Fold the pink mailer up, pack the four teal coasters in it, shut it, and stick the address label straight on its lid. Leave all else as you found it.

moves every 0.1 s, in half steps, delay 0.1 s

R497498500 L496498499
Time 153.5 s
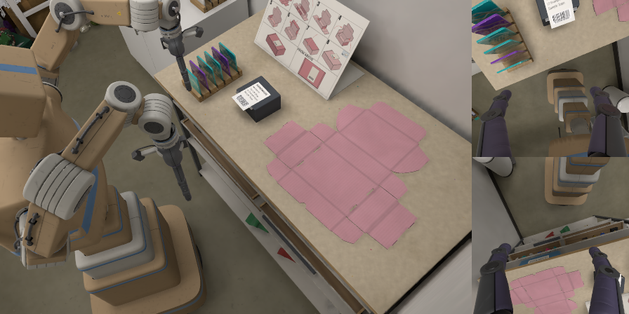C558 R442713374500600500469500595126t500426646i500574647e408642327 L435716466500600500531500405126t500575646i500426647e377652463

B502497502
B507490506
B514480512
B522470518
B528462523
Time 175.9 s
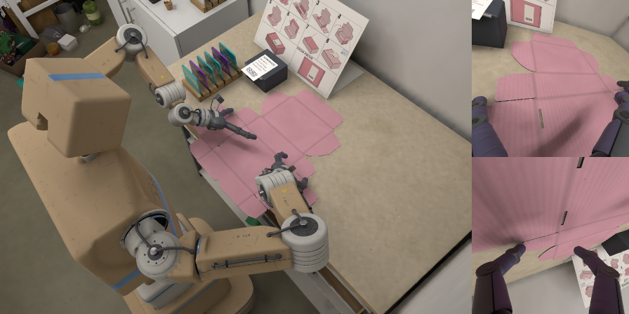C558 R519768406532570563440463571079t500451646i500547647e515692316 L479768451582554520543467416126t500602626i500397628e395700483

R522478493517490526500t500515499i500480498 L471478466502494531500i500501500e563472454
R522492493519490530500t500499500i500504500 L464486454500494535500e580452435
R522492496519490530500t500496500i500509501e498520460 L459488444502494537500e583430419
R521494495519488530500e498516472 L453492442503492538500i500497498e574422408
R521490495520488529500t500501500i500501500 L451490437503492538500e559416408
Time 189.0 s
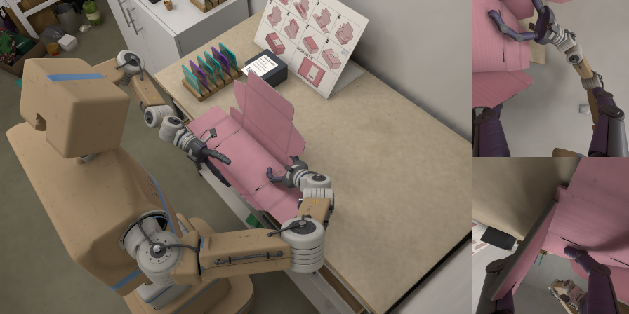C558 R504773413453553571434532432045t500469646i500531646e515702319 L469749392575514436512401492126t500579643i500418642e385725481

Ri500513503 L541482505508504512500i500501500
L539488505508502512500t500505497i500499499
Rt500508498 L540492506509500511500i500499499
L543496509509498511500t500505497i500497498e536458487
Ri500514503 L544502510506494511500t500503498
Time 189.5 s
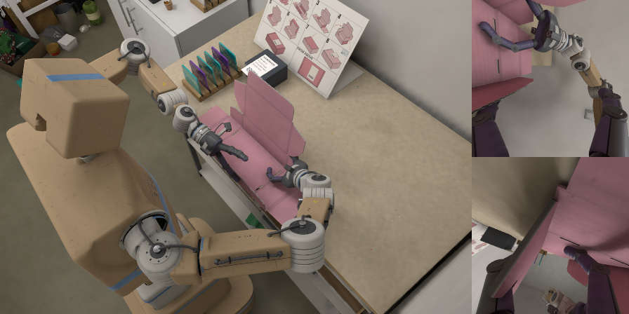C558 R504773413453554570434532432045t500469646i500530646e515702319 L479747392571527436524404485126t500585640i500413638e395712480

L545508513506492511500t500504497i500497498
Rt500507498 L543514515506488511500t500503497i500498498
L538514515506486508500
L522510512t500501499
Ri500515503 L509504508
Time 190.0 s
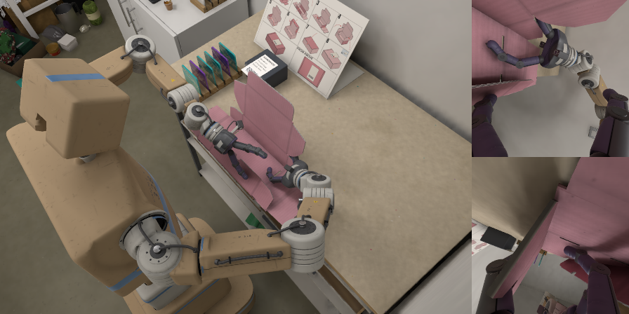C558 R504773413453553570434532432045t500469646i500530646e515702319 L489749395573538443536408485126t500590636i500408634e402706476

L505502507i500502501
Rt500507498 L500494508503498497500t500503498i500499499
L487460515503498500500
Ri500516503 L469432526503496505500t500503498i500497499
L455438551504492520500i500496498
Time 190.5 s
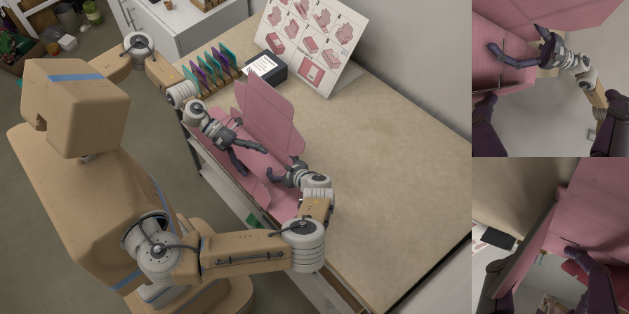C558 R504773413453553570434532432045t500469646i500530646e515702319 L488745397573539444538409485126t500593634i500409635e402704477

Re499514501 L446462575503488532500t500502499i500496498e452410532
L440482588499486537500t500501499e442426531
Rt500506499 L433492590496484537500i500499500e430446534
Ri500517503 L427500588492482536500i500501500e420464535
L420504584488480535500t500501499i500501500e415478531
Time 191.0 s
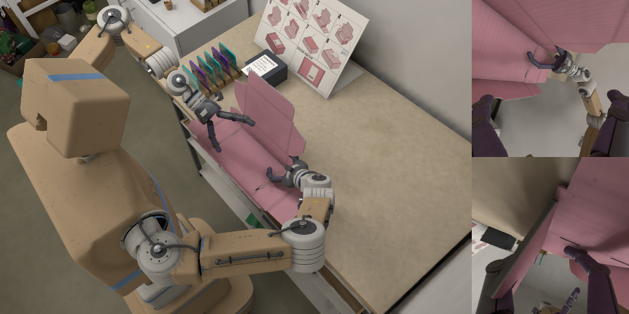C558 R504773413453553570434532432045t500469646i500530646e515702319 L473738416566558452563423493126t500595632i500404633e389686485

L416508575486482530500e414490527
L412510574486482530500i500499499e411492522
L412514571488480532500
L410518573485478535500t500501499i500497499
Ri500518503 L416524573484476536500
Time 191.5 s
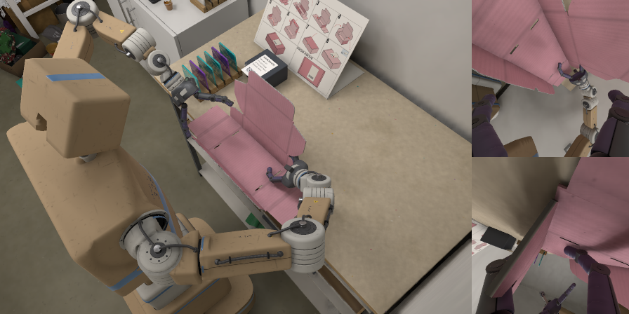C558 R504773413453553570434532432045t500469646i500530646e515702319 L452741435557569455580442515126t500596632i500406634e366682492

L425530572482474541500t500502498i500497498
Rt500506498 L455536568478468545500
L489544563476464545500t500502498i500498498
L524558548475464542500
L543570533478468537500t500502499i500497498e578516497
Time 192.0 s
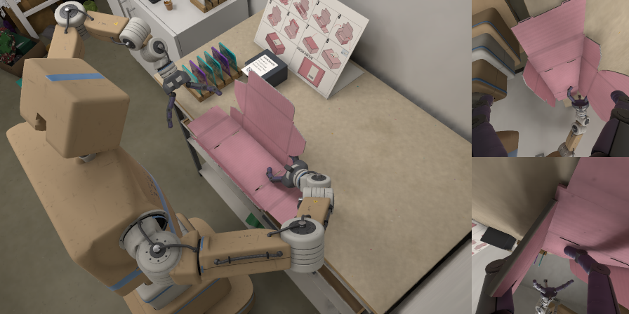C558 R504773413453554570434532432045t500468646i500530646e515702319 L441751452543578454586480546126t500598629i500403632e355685493

Ri500519503 L550582513483476525500t500501499
R493524496 L542582498489484515500i500497498
L525554493495490506500
hold
Rt500505499
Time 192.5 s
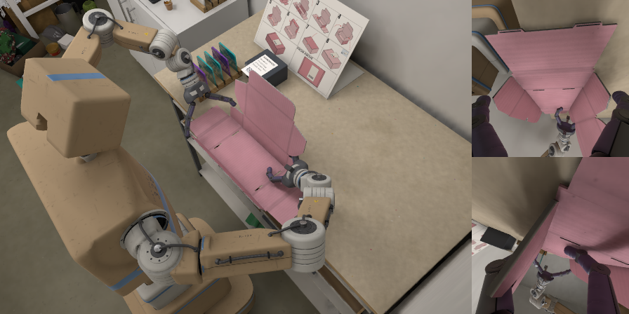C558 R504773413453554570434532432046t500469646i500531646e515702319 L451769455537579451579501561126t500599628i500401631e372692492

Ri500519502
hold
Ri500520502
L499500501
L497500503
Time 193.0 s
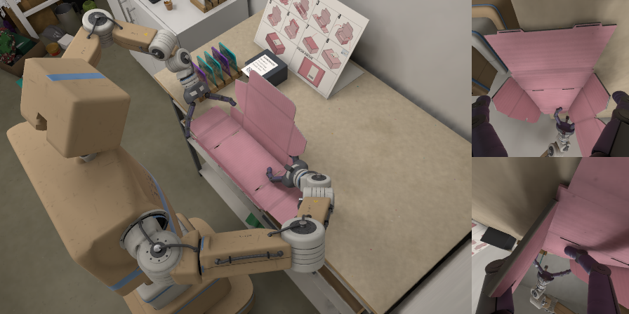C558 R504773413453554570434532432046t500468646i500531646e515702319 L451769455538579451579500561126t500599628i500401631e371692492

hold
Ri500520503
hold
Lt500501499i500498499
L500502494498500496500t500502498i500497498
Rt500505500 L502510489492498490500
L505518486488496486500
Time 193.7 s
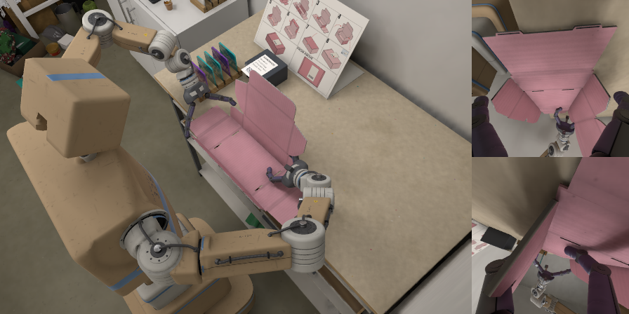C558 R504773413453553570434532432046t500468646i500531646e515702319 L451769454539578450579499561126t500601627i500398629e371693492

L503520484488496484500t500499502i500501501
R493524496t500505499 L502512489491496486500t500498502i500503502
Ri500520503 Lt500495504i500507506
L499496499499500499500t500495503
L499492499t500495503i500507505
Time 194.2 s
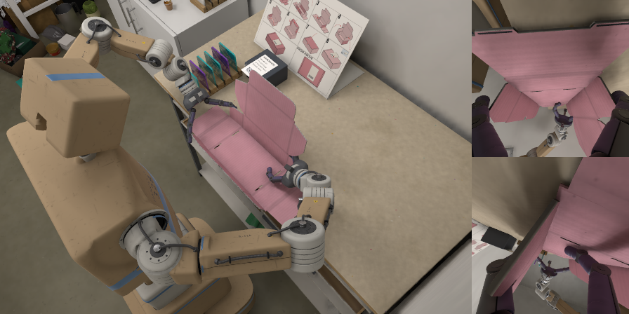C558 R504773413454554571434532432046t500469646i500531646e515702319 L452773452547569446577497563126t500598629i500401631e367700493

L499492499500500503500t500498502i500504502
L499494499t500499501i500502501
L499494499t500497502i500502501
Rt500504498 L499492499t500496503
Li500503502
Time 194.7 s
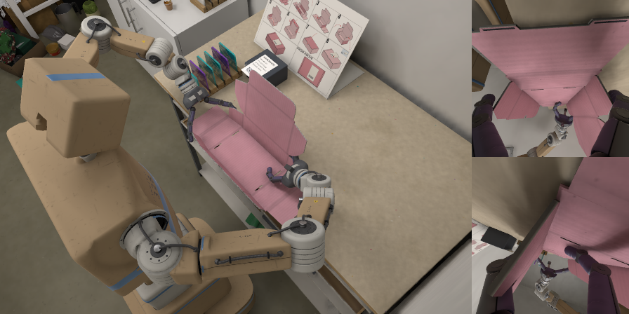C558 R504773413453553571434532432046t500469646i500531646e515702319 L452771452546570446577498563126t500594632i500406634e367699493

L499494499t500497502i500504502
Rt500504499 L499494499t500497502i500506503
L500492500500500503500t500496503
L500492500t500492505i500509504
L500492500t500492505i500509504
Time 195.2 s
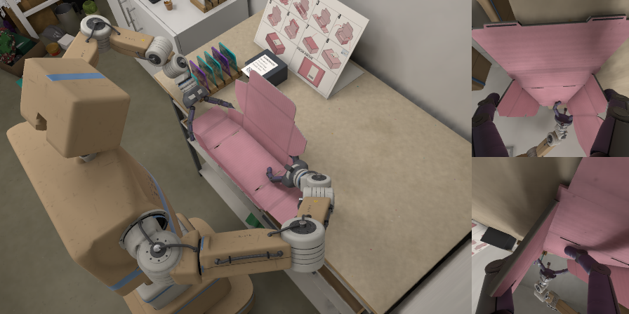C558 R504773413453554570434532432046t500468646i500531646e515702319 L452770452546570446577498563126t500589636i500412637e367698493

L499494499t500493504i500510504
L499494499t500494503i500509504
Ri500521503 L499494499t500494503i500508504
Rt500504500 L500494497500500503500t500490505i500511505
Lt500482509i500520509
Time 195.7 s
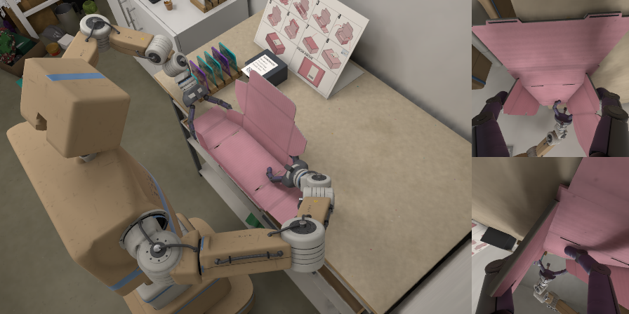C558 R504773413453554570434532432046t500468646i500531646e515702319 L451769452545571446577499563126t500579641i500424643e367697493

L500496497t500481508i500521508
L500496497t500483506i500521507
L501496496t500491502i500513504
L501496496t500496501
L501496496499500501500t500499499i500502499
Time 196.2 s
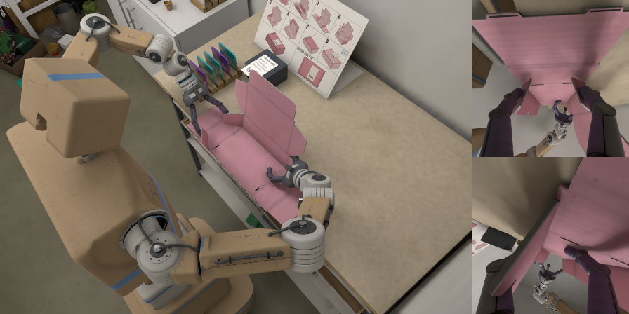C558 R504773413453553571434532432046t500468646i500531646e515702319 L452768452545571446577500563097t500559650i500445652e367697493

L504498496t500496499i500506499
L504498496t500498499i500502499
L503498494501500501500i500501500
L504498493t500502499i500502498
Rt500503499 L505498491t500500499i500501499
